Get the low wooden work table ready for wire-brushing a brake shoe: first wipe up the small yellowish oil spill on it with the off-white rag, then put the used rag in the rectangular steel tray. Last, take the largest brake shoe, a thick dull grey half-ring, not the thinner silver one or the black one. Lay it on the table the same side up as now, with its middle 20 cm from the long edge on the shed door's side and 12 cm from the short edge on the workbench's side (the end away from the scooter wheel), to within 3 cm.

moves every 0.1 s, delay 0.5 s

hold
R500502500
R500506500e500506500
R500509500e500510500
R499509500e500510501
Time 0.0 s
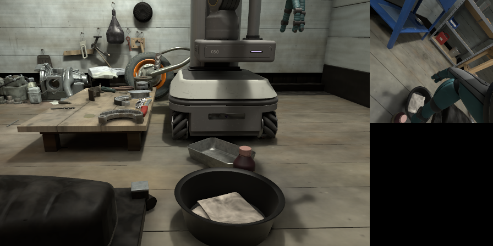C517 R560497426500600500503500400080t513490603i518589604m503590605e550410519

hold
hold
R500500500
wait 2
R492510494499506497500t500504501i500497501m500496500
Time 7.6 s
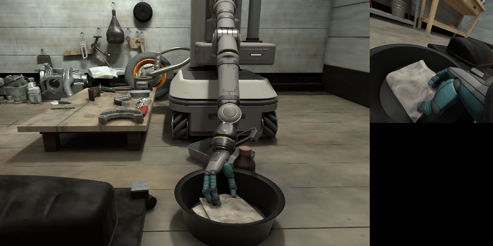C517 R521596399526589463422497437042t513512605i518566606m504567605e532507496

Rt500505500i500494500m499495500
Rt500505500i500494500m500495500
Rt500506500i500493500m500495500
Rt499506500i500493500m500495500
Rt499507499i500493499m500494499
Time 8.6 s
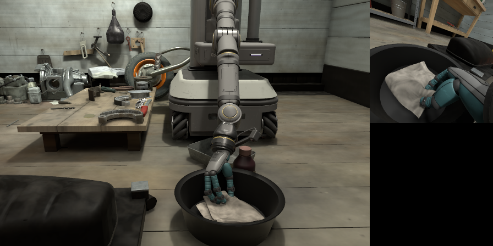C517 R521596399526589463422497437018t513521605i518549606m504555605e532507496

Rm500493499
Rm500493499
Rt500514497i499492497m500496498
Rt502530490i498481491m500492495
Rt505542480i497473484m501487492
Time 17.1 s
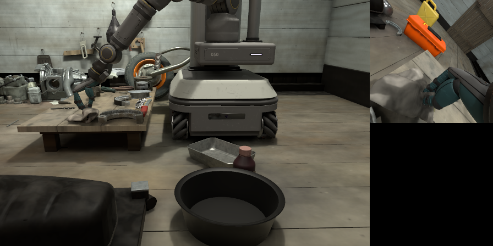C517 R406564494501600500400501497006t508524605i518539605m503545606e487463505

R527502495
R527502480
R519502469
R509501464
R495501469
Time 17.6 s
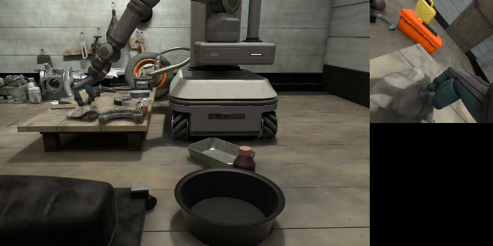C517 R405564505501600500400501498006t508524605i518539605m503545606e480456517

R484500478
R477501495
R475501511
R480502526
R487502533
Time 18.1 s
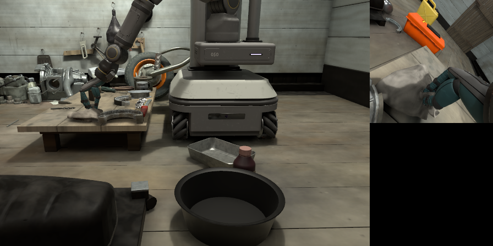C517 R412565497501600500400501497006t508524605i518539604m503545606e484455511

R499502531
R509501524
R518501510
R522501495
R521502481
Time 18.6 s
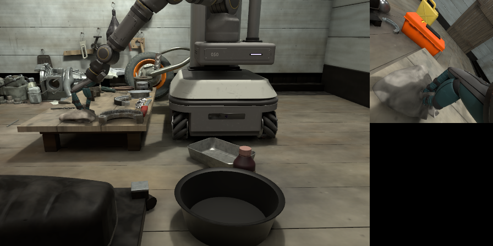C517 R404565499501600500400501497006t508524605i518539604m503545606e484462509

R516502473
R507502472
R499501475
R491501485
R487501496
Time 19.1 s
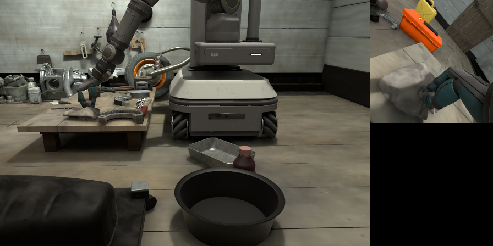C517 R409566503501600500400501497006t508524605i518539604m503545606e480455517

R485502509
R486502516
R490502516
R495501510
hold
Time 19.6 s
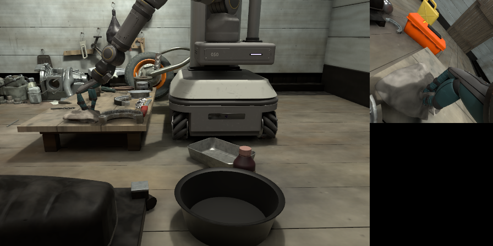C517 R409566495501600500400501497006t508523605i518539604m503545606e487461506

hold
hold
R501500501
R502489500501499500500
R503476500501497501500
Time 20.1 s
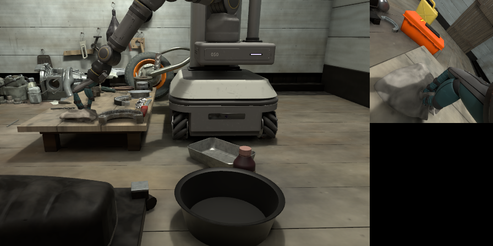C517 R405566500501600500400501497006t508524605i518539604m503545606e483461510

R505458499500495501500
R507445498500493500500
R513436496500492500500
R522433494500491500500
R535438492500490500500
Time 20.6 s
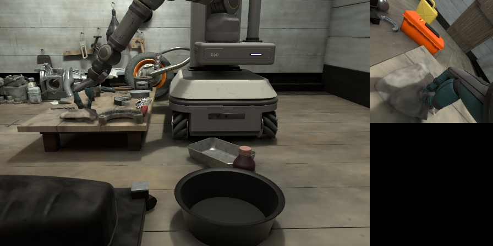C517 R405564500501600500400501496006t508524605i518539604m503545606e483459510

R548448489500489500500
R560464486500489499500
R568478484500489499500
R573490482501490499500
R574497482501490500500
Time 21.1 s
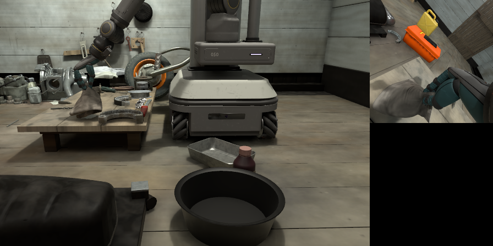C517 R411541498500600500401500486006t509523605i518539605m503545606e489437516

R575500481501491500500
R575502482500491500500t509546474e520484508
R575502482500491499500m502483490
R575502482500491499500
R574502482500491499500
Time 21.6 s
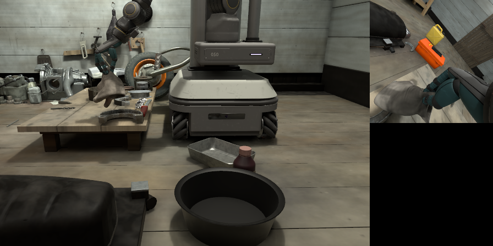C517 R436531492500600500404500473006t509523605i518539605m503545606e499420524

R574502482500491500500
R574502482500491500500
R574502482500491500500
R574503482500491500500e519499487
R574506483500491499500
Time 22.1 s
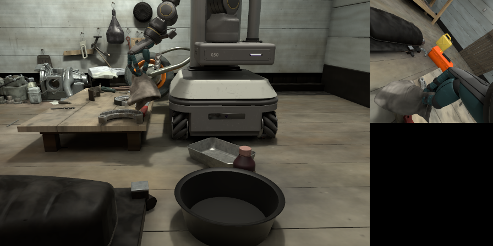C517 R465532484500600500408500461006t510524605i518540605m503545606e508415525

R572513483500491499500
R569521484500490499500
R564533484500490500500
R558542486500489500500
R549550488500490500500
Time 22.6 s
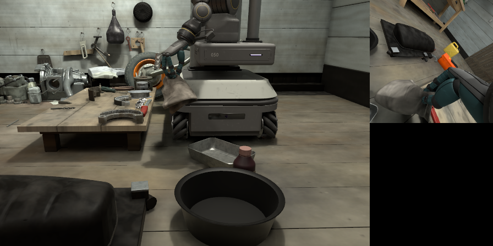C517 R494533477499600500413499451006t511524605i518540605m503545606e516413520

R540552491500491500500e500553452
R529549494500493500500
R520542496500494500500
R512528498
Rt507545474
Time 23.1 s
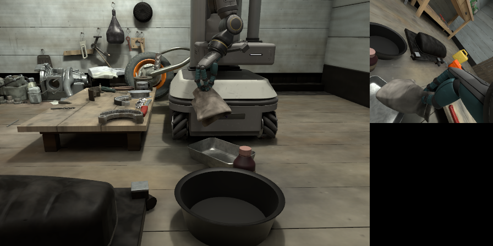C517 R518545471499600500420500440006t512524605i518540605m503545606e519424504

hold
hold
hold
hold
hold
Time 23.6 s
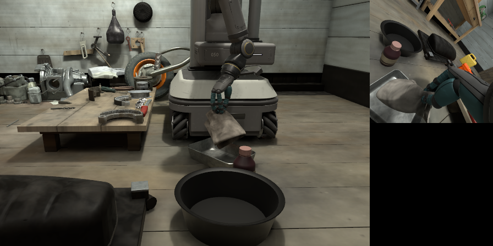C517 R527560469499600501425500434006t512524605i518540605m503544606e519440492

R499499499
hold
hold
hold
hold
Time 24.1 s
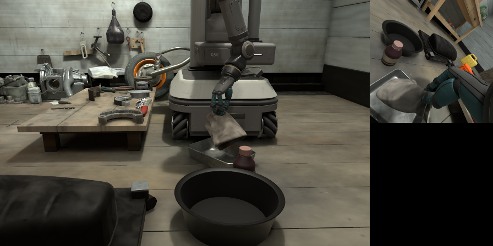C517 R527561469499600500425500434006t513524605i518540605m503544606e519440492

hold
hold
hold
hold
hold
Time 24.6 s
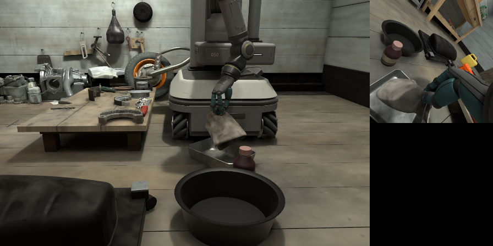C517 R526561468499600500425500434006t512524605i518540605m503544606e519440492

hold
hold
hold
hold
hold
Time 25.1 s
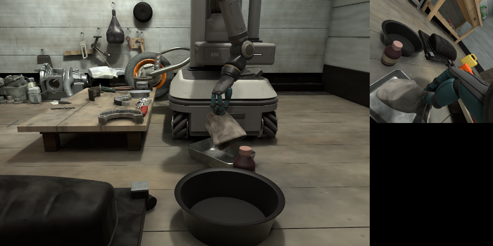C517 R526561468499600500425500434006t512524605i518540605m503544606e519440492

R500513501
R500528503500499499500
R500546505
R500556506499499499500
R500559507e499559485
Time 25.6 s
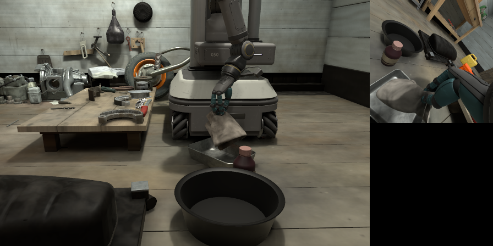C517 R526561468499600500425500434006t512524605i518540605m503544606e519440492

R499556507
R499548507
R499539506
R500525504
R500513502
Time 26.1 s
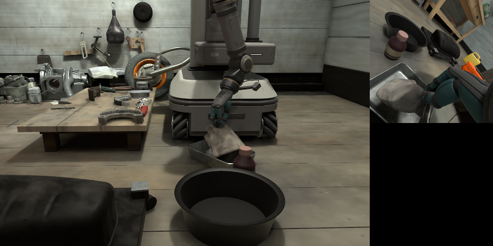C517 R526574470500600500425500434006t513524605i518540605m503544606e519451488

hold
hold
hold
hold
hold
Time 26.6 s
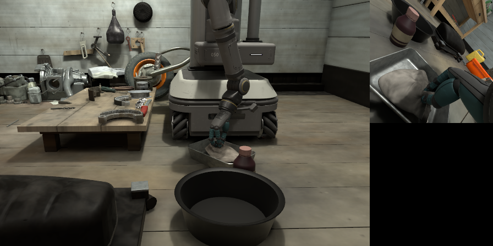C517 R526591472500600500425500433006t513524605i518540605m503544606e520470485

hold
hold
hold
Rt505541478i496477485m501487492
Rt502522492i499497497m500503498
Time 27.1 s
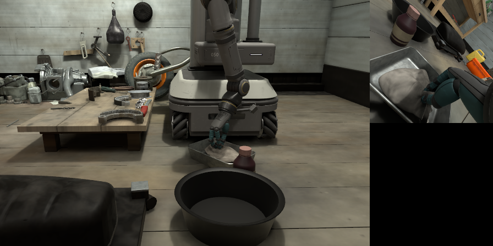C517 R526591472500600500425500433006t513524605i518540605m503544606e520470485

Rt500494499i500521501m500520499
Rt500483500i500526501m501522500
Rt500478500i499527499m501520499
Rt500480499i499518498m500513499
Rt501487498i499507499m500506499
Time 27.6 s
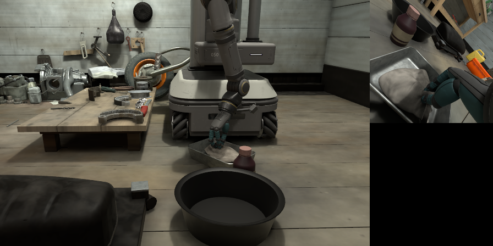C517 R526591472500600500425500433007t512524605i518542605m503546606e520470485

Rt500497499i500501500m500501500
R500493500t500503500i500498500
R500481500t500505501
R500464500t500504501i500499500
R499449500e492450507
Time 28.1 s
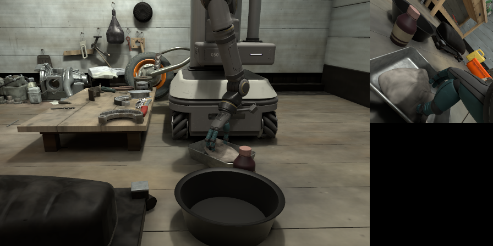C517 R526591472500600500425500433057t513503604i517573605m504572605e520470485

R497437500500497500500
R494429501500493500500
R490425501500488500500
R484425503501484500500
R472432505501481500500
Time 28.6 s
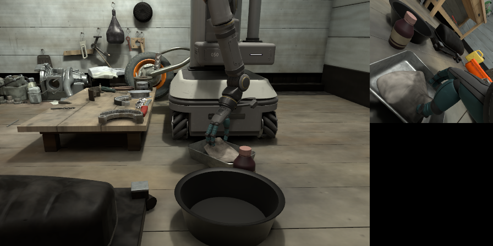C517 R526583472500600499425500433052t513506605i517572605m504572605e519462486

R457443508501480500500e482437558
R443458510500481500500e473454558
R433472512500482500500e466471553
R427484513500484500500e462485548
R424493514500484500500e458496544
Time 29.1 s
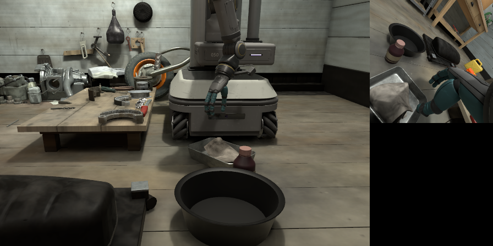C517 R522555473501600500436500423052t513507605i517572605m504572605e517432498

R423498514500484500500e455505545
R423500514500484501500e453511549
R425501514501484501500e452517555
R429501514501485500500e452524564
R437505514501485499500e448542583
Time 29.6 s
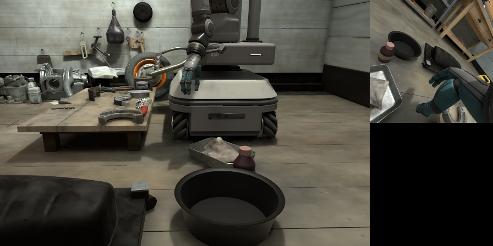C517 R497543477501600499457500410052t513507605i517572605m504572605e504420519

R445506512500488500500e450566606
R449504509499491503500e461583609
R452501507499493504500e477584591
R456501506499493503500
R461512507499491501500
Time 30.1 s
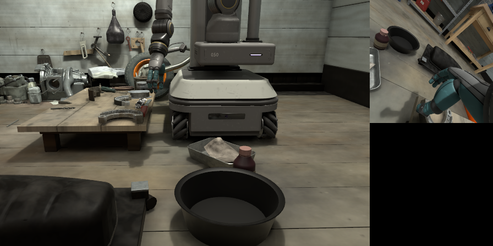C517 R470544482502600501477501403052t513507605i517572605m504572605e486427541

R465527507499488500500
R472535505499488500500
R480537503500489500500
R489528502500492500500
R495517501
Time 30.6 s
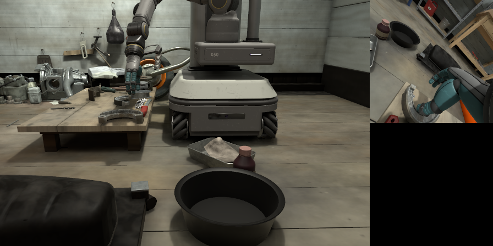C517 R452546485500600501489501401052t513507605i517572605m504572605e476456573

hold
R500502500
hold
hold
R500500500
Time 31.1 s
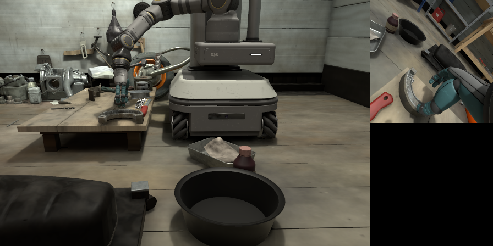C517 R444558487500600500502500400052t513507605i517572605m504572605e475475573

R499501502
R499502504
R498504505500499500500
R498504506
R498504506
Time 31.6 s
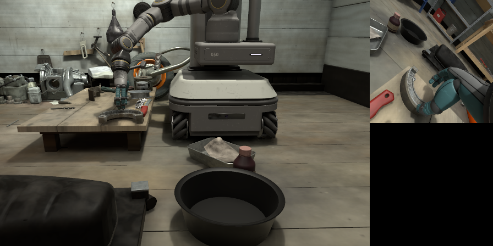C517 R444559487500600500502500400052t513507605i517572605m504572605e475475573

R498504506500499501500
R498504506
R498505505
R499506503
R500508501
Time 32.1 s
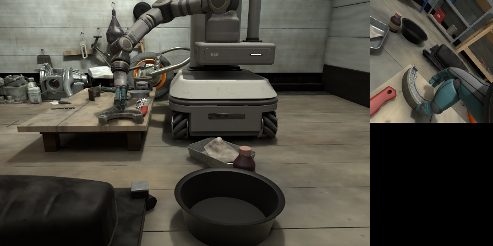C517 R443560489500600500503500400052t513507605i517572605m504572605e475477574

R500508500
R500508500
R500508500e501508499
R500508500e501508499
R500508500e501509499
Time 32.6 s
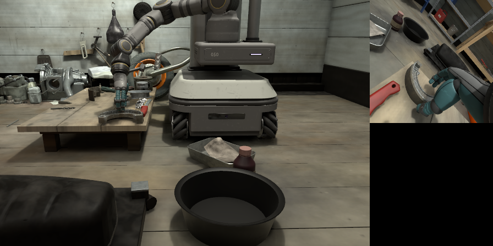C517 R443562491499600500504500400052t513507605i517572605m504572605e476478575

R500507500
R500507499
R500507499
R500507499
hold
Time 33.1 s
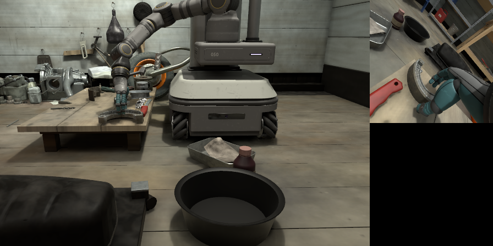C517 R443565491499600500504500400052t513507605i517572605m504572605e476481575

hold
hold
hold
Rt500504500i500495500m500495500
hold
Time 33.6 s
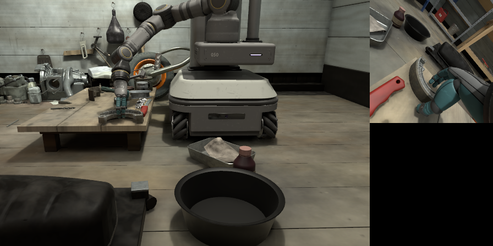C517 R443568491499600500504500400052t513507605i517572605m504572605e476483574

Rt500504500i500495500m500495500
Rt500504500i500495500m500495500
Rt500504500i500495500m500495500
Rt500504500i500495500m500495500
Rt500504500i500495500m500495500
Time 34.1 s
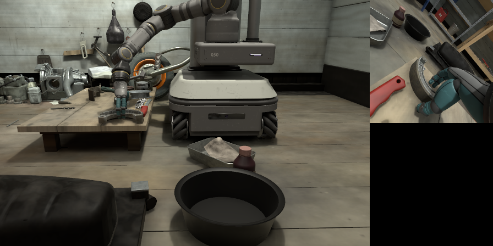C517 R443568491499600500504500400046t513509605i517568605m504568605e476483574

Rt500504500i500496500m500495500
Rt500505500i500496500m500495500
Rt500505500i500496500m500495500
Rt500505500i500496500m500495500
Rt500501500i500496500m499500500
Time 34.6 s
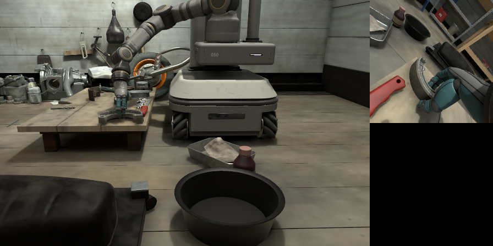C517 R443568491499600500504500400034t513515605i517561605m504561605e476483574

Ri500496500
Rt500503499i501500500m500498499
Rt500510498i500497499m500496499
Rt501516496i500493497m501494498
Rt501519495i499490497m500493498
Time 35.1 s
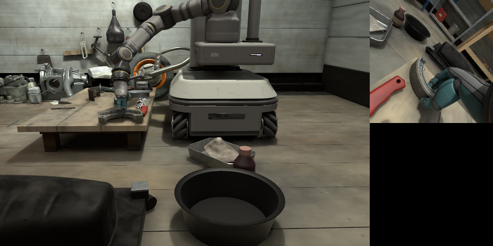C517 R443568491499600500504500400024t513519605i517555605m504556606e476483574

hold
hold
hold
R500493501
R498483501
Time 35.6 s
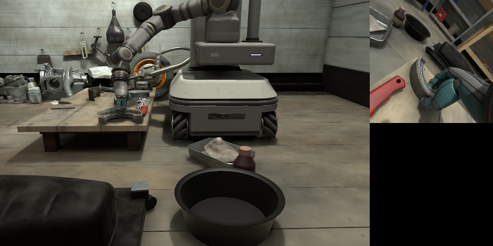C517 R443568491499600500504500400022t513520604i518554605m504556605e476483574

R490472505501501500500
R477466510501502500500
R462469518500503500500
R448479525500503500500
R439489529500503500500e499517491
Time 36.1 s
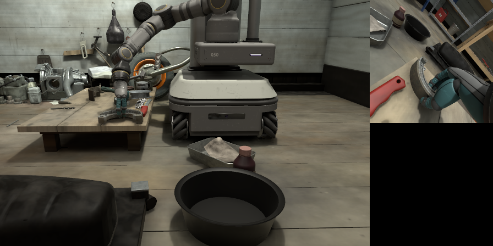C517 R443567491499600500504500400022t513521604i517555605m503556606e476482574

R435497531500503500500e496520481
R440506529
R450517525500502500500
R465525518
R480528511
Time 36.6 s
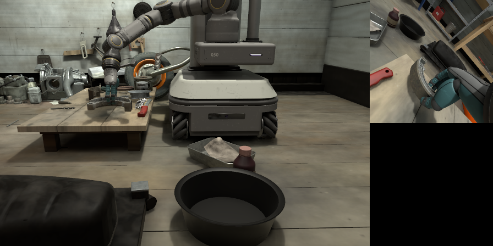C517 R428557498499600501501501400022t513521604i517555605m503556606e476479575

R491524506500501501500
R496518502
R498511501
hold
hold
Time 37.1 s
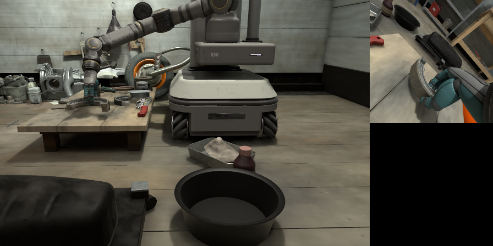C517 R410563507500600500498500400022t513521604i517555605m503556606e474488563

R500500500
hold
hold
Rt500508498i500495498m500496498
Rt500501500i500499500m500500501
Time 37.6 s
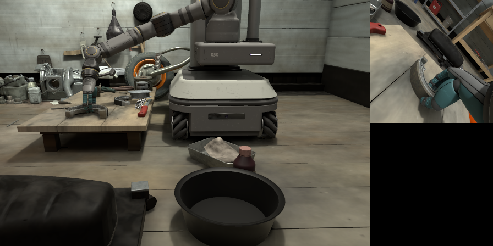C517 R409568508499600500498500400022t513521604i517555605m503556606e475491559

Rt500499500i500501500m500501500
Rt500499500i500502500m500502500
Rt500499500i500503500m500503500
Rt500498500i500503500m500503500
Rt500492500i500509500m500509500
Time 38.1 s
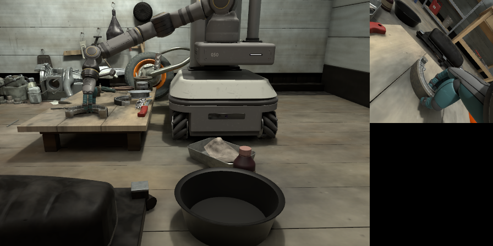C517 R409568508499600500498500400023t513520605i517555605m503556606e475491560

Rt500490500i500512500m500511499
Rt500493500
Rm501505500
Ri501502500
hold
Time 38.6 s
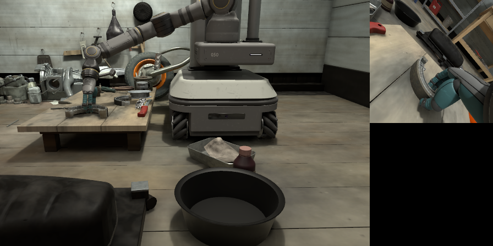C517 R409568508499600500498500400032t513516605i517560605m503561606e475491560

R500494499
R500482499
R501467500
R503452501
R507444503e502469534
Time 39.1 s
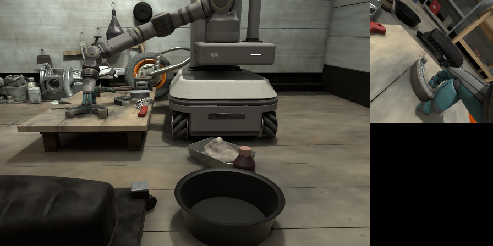C517 R409568508499600500498500400048t513509605i518570605m504570606e475491560

R513441505
R518446506
R519454506
R516467505
R511480503
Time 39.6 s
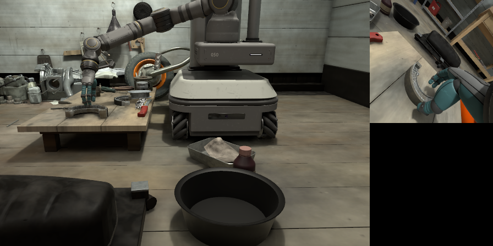C517 R410556508499600500498500400048t513509605i518570605m504570606e474484567

hold
hold
R500499500
hold
hold
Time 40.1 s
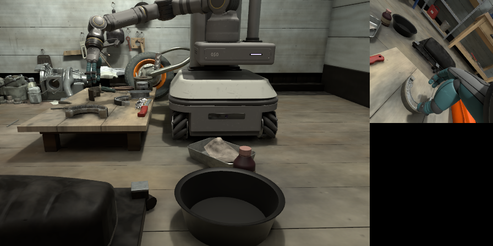C517 R416539510499600500498500400048t513509605i518570605m504570606e477473578

hold
hold
hold
hold
hold
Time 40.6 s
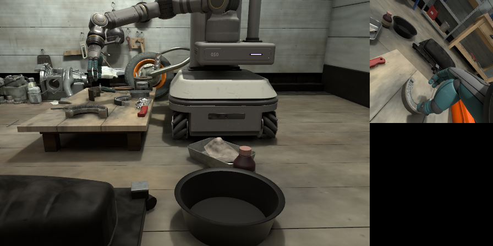C517 R416538510499600500498500400048t513509605i518570605m504570606e477473579

hold
hold
hold
hold
hold
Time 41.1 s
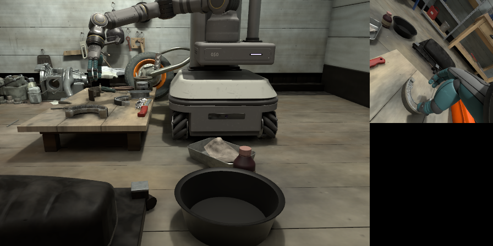C517 R416538510499600500498500400048t513509605i518570605m504570606e477473579

hold
hold
hold
hold
hold
